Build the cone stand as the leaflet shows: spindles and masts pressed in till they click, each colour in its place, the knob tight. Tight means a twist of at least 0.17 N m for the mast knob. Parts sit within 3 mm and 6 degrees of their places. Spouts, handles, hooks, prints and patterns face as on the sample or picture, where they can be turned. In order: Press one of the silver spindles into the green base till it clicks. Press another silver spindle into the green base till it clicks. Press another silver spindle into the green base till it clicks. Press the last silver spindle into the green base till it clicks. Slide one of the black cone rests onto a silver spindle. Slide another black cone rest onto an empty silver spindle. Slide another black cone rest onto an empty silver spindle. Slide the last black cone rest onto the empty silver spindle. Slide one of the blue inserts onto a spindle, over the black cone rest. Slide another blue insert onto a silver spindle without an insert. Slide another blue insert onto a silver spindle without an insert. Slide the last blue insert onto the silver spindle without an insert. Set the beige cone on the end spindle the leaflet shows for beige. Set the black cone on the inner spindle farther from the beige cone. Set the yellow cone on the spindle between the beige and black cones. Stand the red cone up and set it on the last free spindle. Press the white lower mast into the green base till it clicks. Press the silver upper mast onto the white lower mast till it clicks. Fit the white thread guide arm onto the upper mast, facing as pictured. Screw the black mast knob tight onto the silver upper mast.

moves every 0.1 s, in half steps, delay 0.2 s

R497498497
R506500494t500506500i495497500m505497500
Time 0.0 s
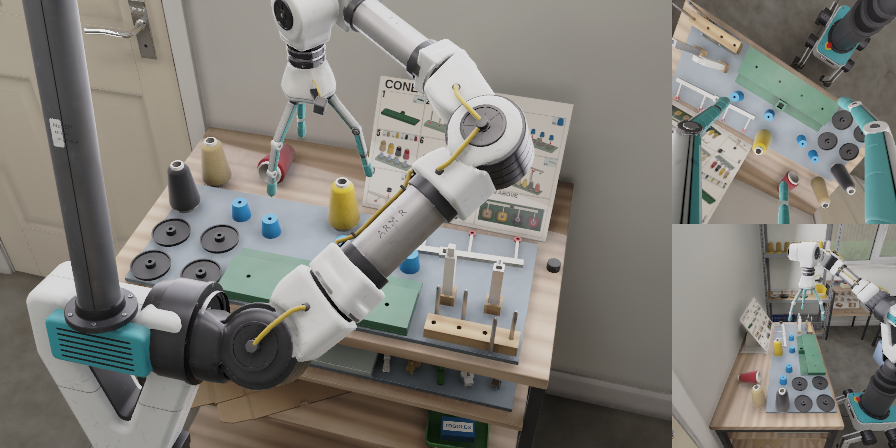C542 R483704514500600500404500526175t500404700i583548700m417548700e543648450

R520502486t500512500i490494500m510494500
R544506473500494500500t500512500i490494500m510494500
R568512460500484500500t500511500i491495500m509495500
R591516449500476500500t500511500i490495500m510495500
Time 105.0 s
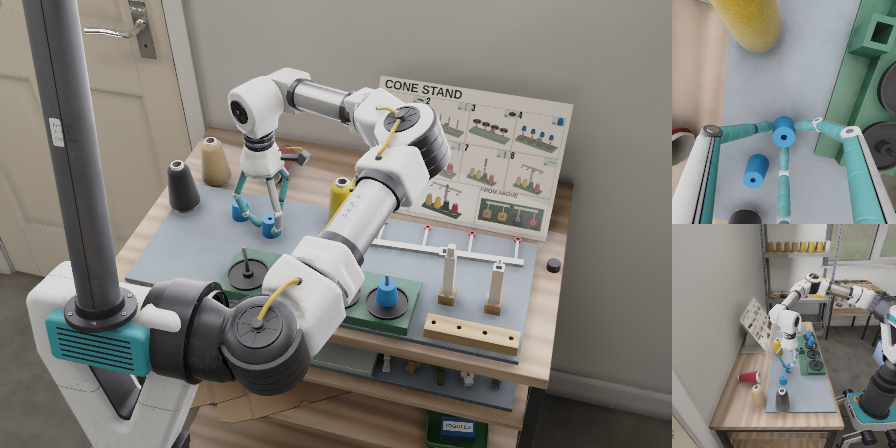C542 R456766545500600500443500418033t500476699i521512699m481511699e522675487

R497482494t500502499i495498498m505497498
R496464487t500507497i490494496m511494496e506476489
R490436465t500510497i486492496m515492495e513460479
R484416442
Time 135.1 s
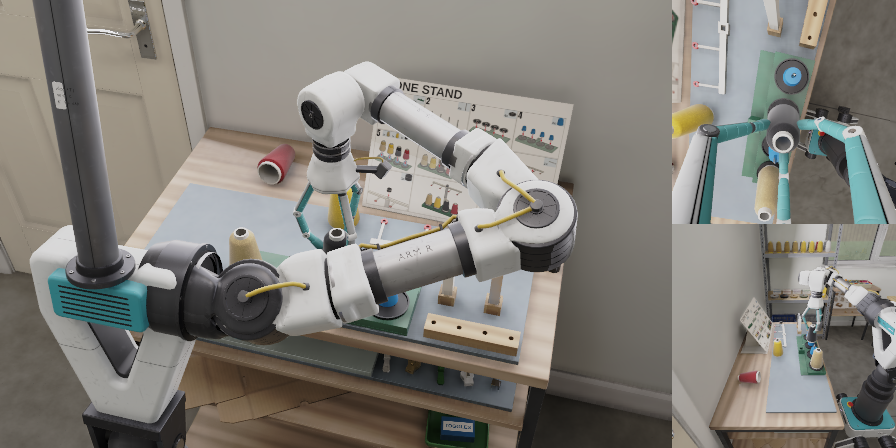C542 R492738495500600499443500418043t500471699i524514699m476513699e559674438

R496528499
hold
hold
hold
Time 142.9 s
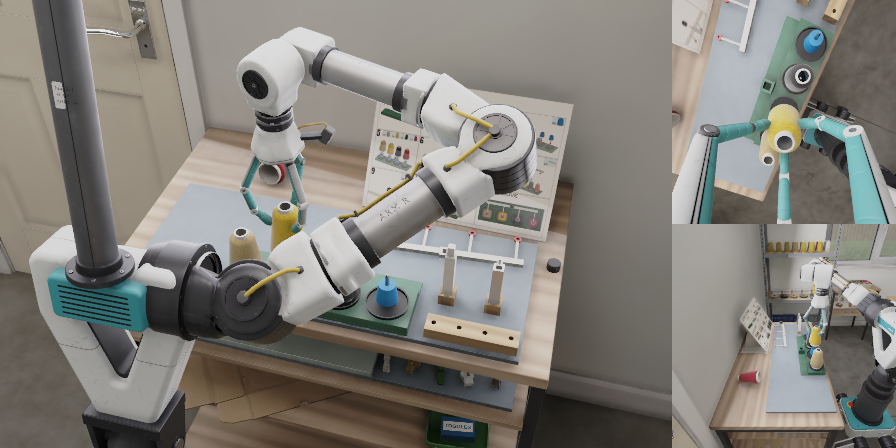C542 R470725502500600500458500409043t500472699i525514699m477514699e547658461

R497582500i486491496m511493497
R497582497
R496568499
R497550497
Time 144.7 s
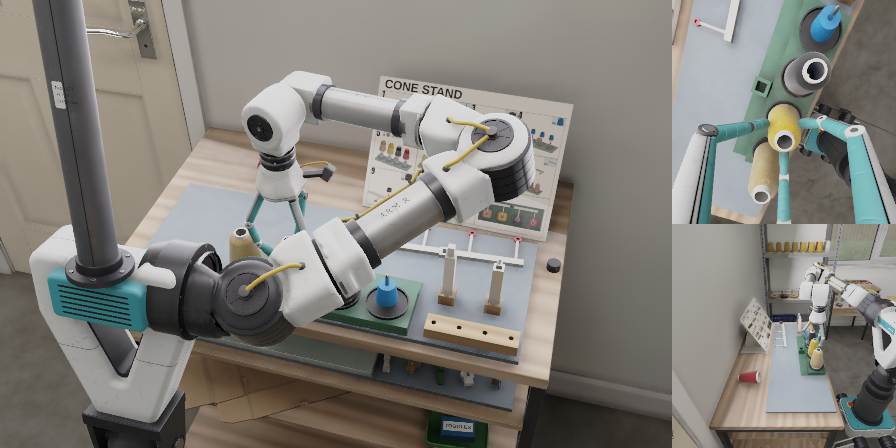C542 R470742502501600499458499409050t500468699i528516699m474515699e548664464

R493426552501478499500
R490452578501456496500m495503500
R487484603503434494500e467498561
R487508620503422494500e467506566
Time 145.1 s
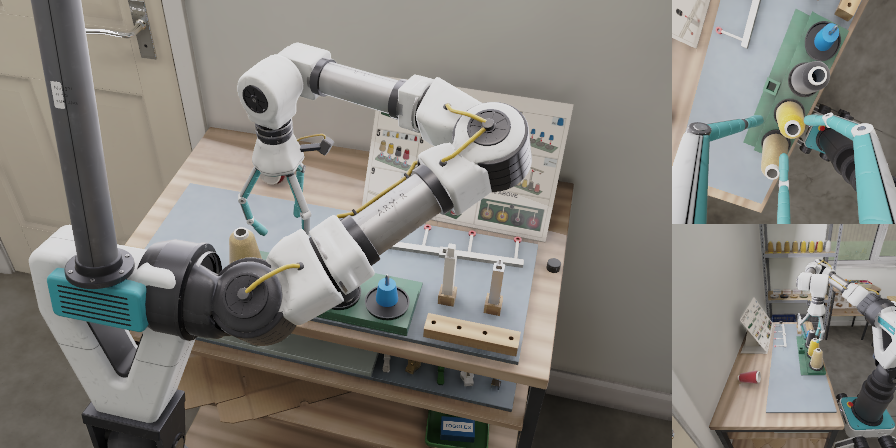C542 R469731509502600500466500406071t500458699i536521699m463521699e546660466

R487522629504416496500
R486528633504416496500
R486532636506418494500
R487534637507418496500
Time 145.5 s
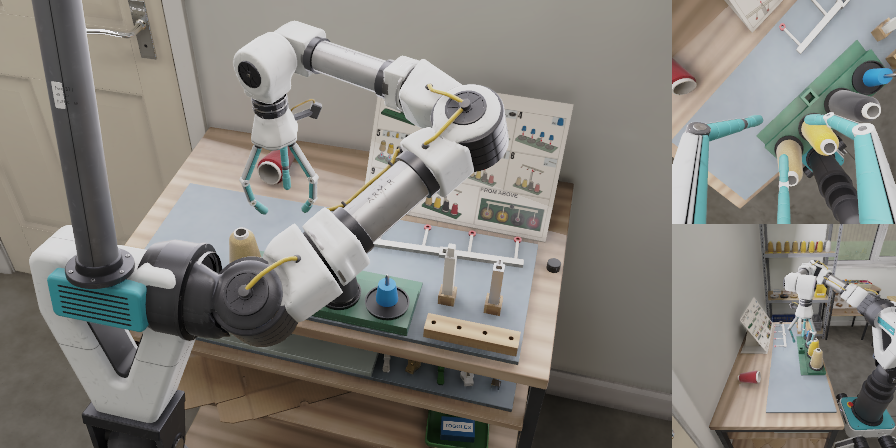C542 R468734529503600502510501400072t500458699i536521699m463521699e539661478

R487534637507418496500e455530568
R489534636506418494500
R487534637504418493500
R486534636504420490500
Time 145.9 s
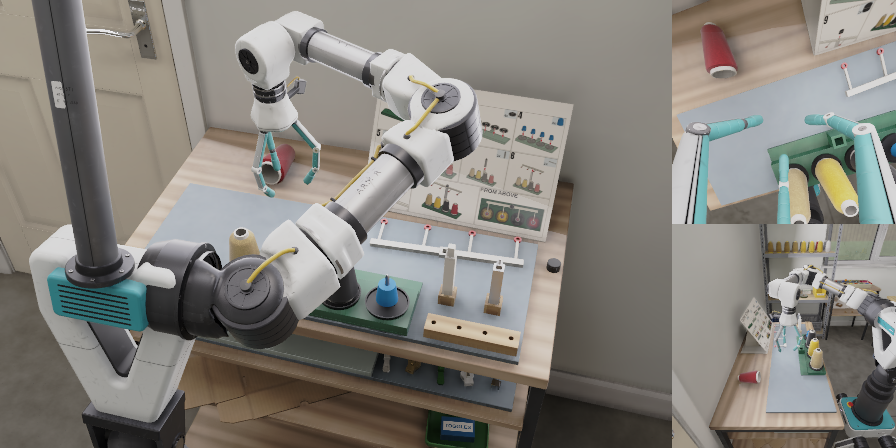C542 R466739551504600506552503415072t500458699i536521699m463521699e531666490

R487534637504420490500
R486534636506420489500
R486532636506418489500
R486532636504418487500
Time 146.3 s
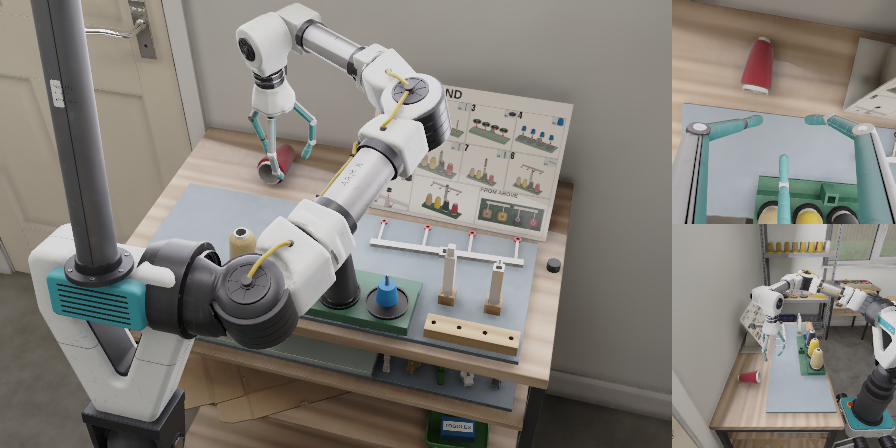C542 R464745574505599509584501445072t500458699i536521699m463521699e521671502

R487532629504414487500
R487530617504414487500
R490530603504424490500
R490530592503440492500
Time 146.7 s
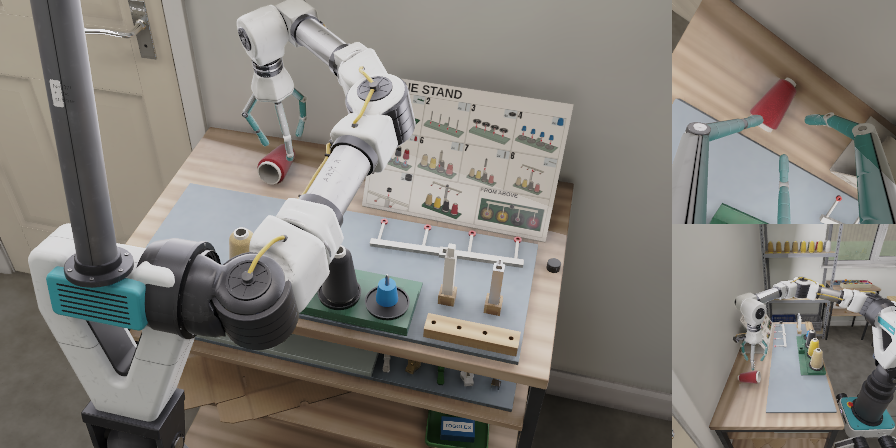C542 R463751595506599513599495489072t500458699i536521699m463521699e508677511

R493532572503462494500
R494530554
R496520530
hold
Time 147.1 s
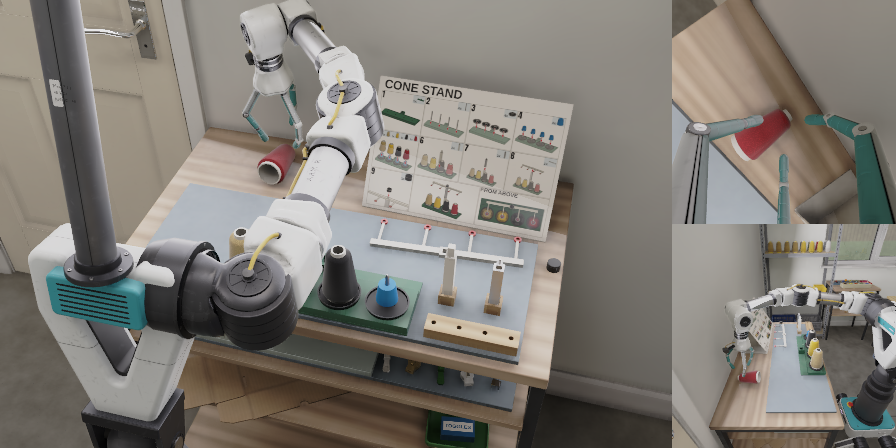C542 R461756609506599515599492515072t500458699i536521699m463521699e497682517

R497502503
hold
R499498499
hold
R499502499
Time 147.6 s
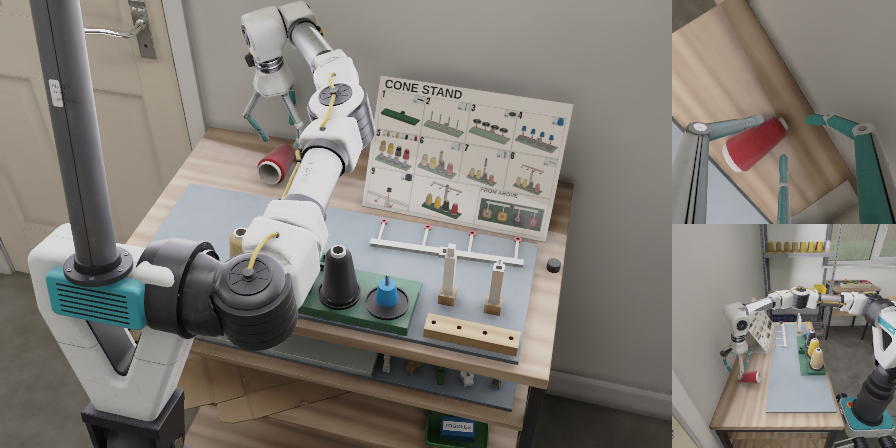C542 R461758611506599516598492516072t500458699i536521699m463521699e495684517

R499512499501498499500
R499528499
R499544499
R499550499
R497546497
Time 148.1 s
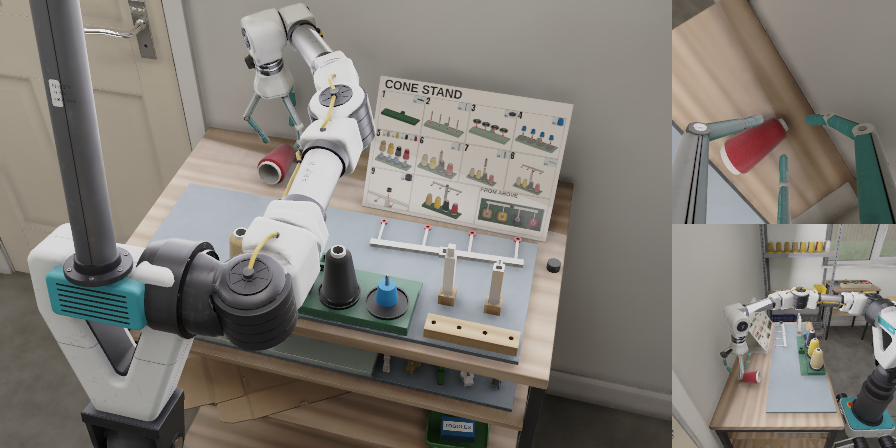C542 R462760611506598517598491517072t500458699i536521699m463521699e495685518

R497532497
R497516497
hold
hold
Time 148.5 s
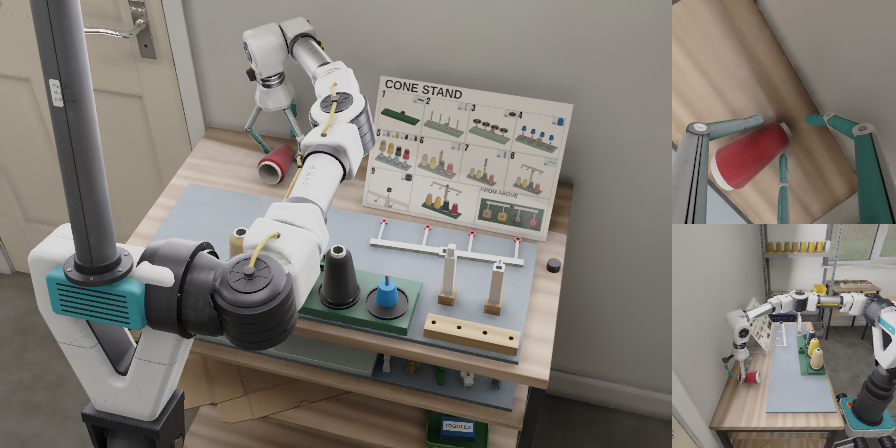C542 R461768611506598517598491517072t500458699i536521699m463521699e496689518

hold
Rt500502500i498499500m502499500
Rt500508500i493496500m507496500
Rt500512500i490494500m510494500
Rt500511500i490494500m510494500
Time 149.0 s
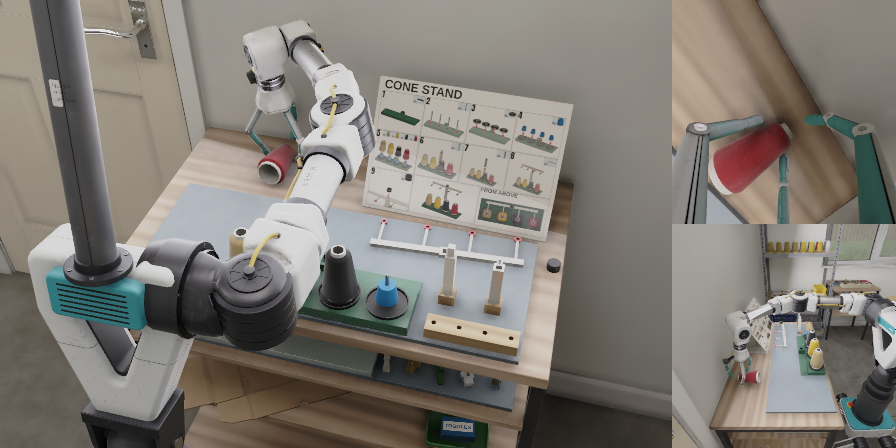C542 R461768611506598517598491517067t500460699i534520699m465520699e495689518

Rt500503499i495497499m505497499
Rt500502499i498499499m505496499
R497494497
R497480497499500501500t500506500i497498500m505495499
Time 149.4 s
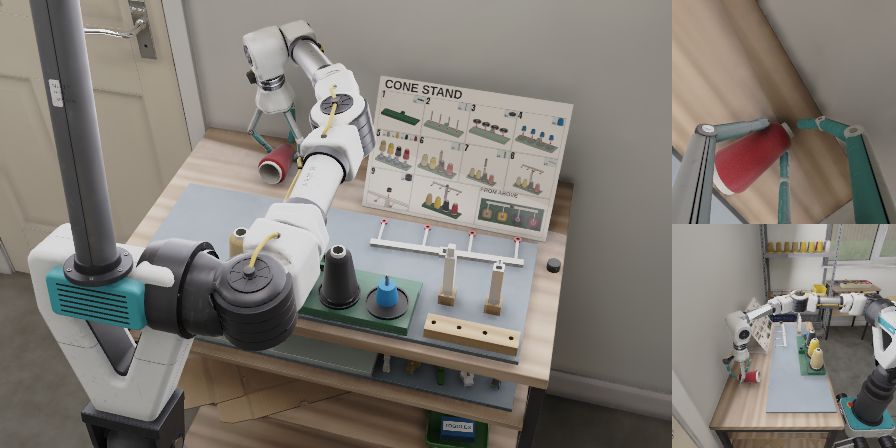C542 R461768611506598517598491517051t500467699i525515699m471518699e495689518

R497462494496500501500
R496442493493500501500
R494430489492500503500
R492428483490500504500t500504499m504493499
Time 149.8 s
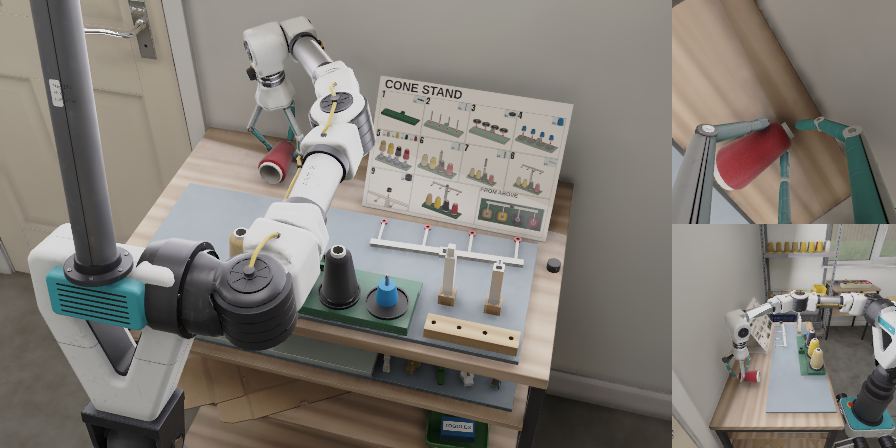C542 R461764610506599515598492517048t500468700i522513699m472518699e495687518

R490434476490500504500
R486454463487500504500
R482472453487500504500
R479488448487500504500
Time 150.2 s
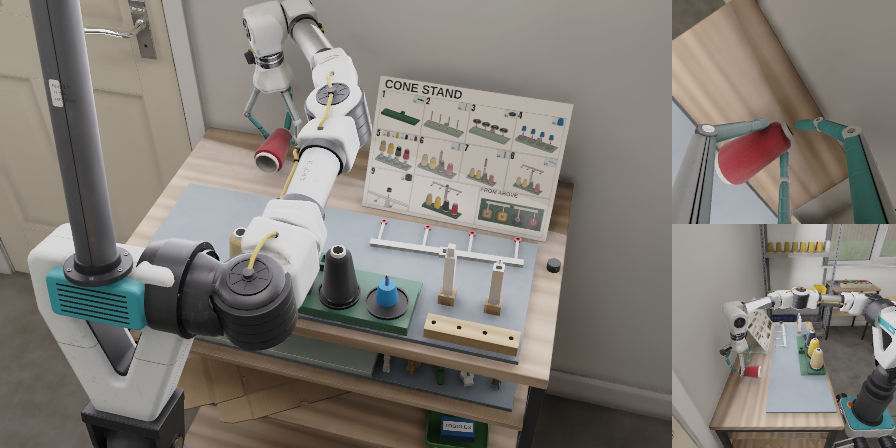C542 R460754607503599510598495517048t500468699i522513699m471518700e494683518

R479498445489500503500
R480504446489500503500
R482504453492500503500
R486504466
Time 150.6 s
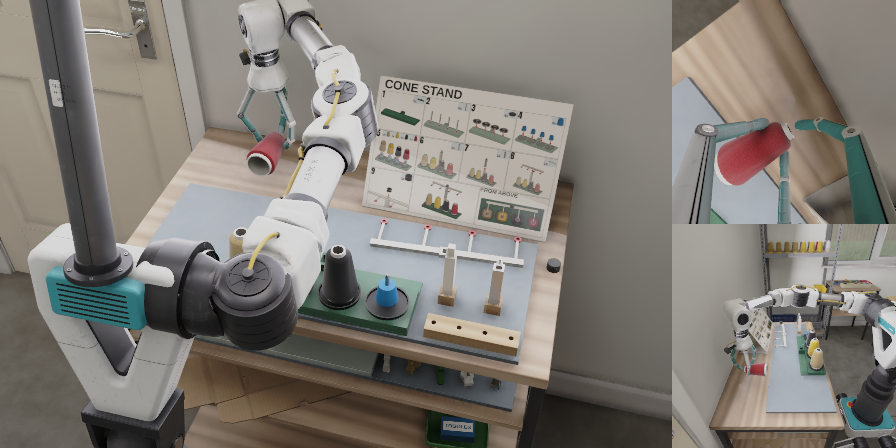C542 R457753598501600503598498517048t500468699i522513699m471517700e498682516

R492502480496500501500
hold
R497498497
hold
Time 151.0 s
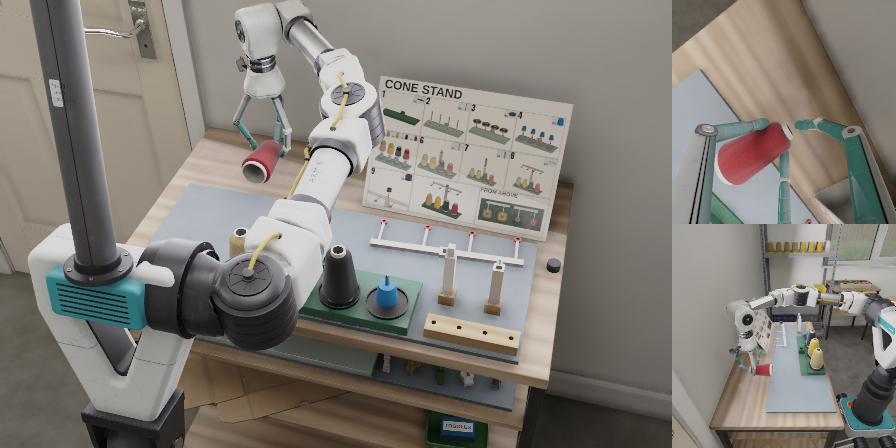C542 R455754594500600501598500517048t500468699i522513699m471517700e500682516

hold
Rt500504499i501501500m503494499
Rt500503499i502501500m503495499
hold
Rt500503500i502501500m503496499
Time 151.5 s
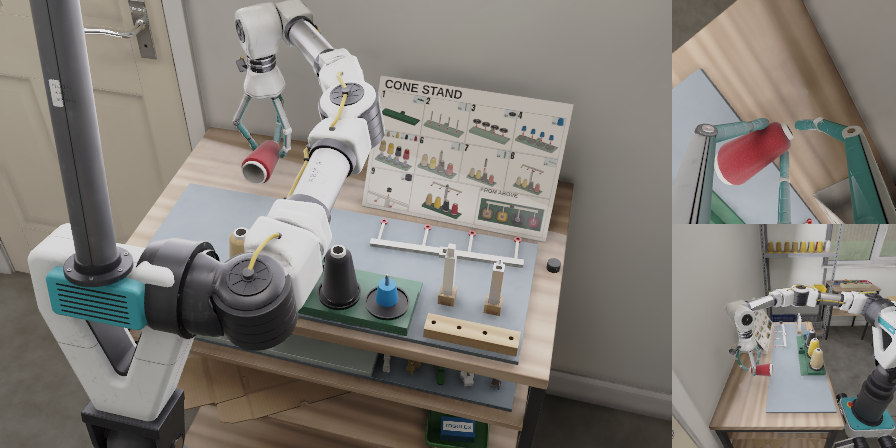C542 R455754594500600500598500517049t500467699i523513699m471517700e499682516

Rm502496499
Rt500503500
hold
hold
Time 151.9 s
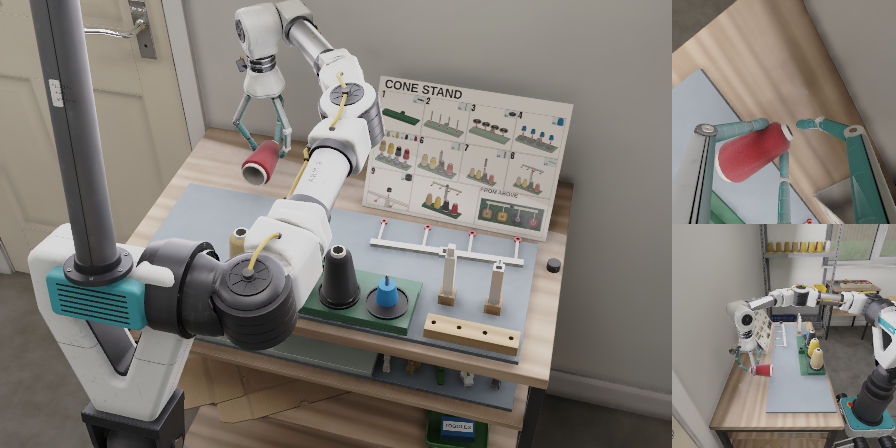C542 R455754594500600500598500517051t500467700i525514699m471517699e499682516

R497492497514500494500e520480489
R496488496531500489500e542466477
R496484493542500483500e555456468
R497482492548500483500e554464469
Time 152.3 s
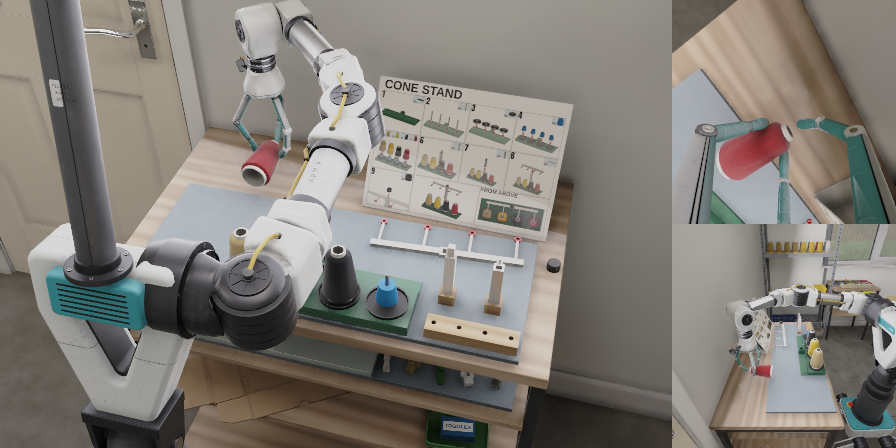C542 R455754595502600503598498517051t500467700i525514699m470517699e502680514

R496484493548500483500e544464470
R496486493548500483500m503497499
R496486493548500483500
R496488493547500482500
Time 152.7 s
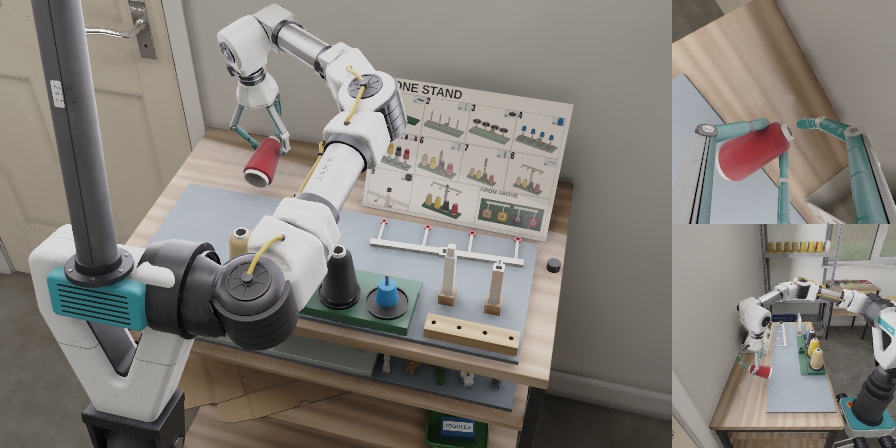C542 R456751596511595529598484515051t500467700i525514699m470517699e510673509

R494490494547500482500
R494492494548500480500
R494494494548500480500
R496498493548500480500
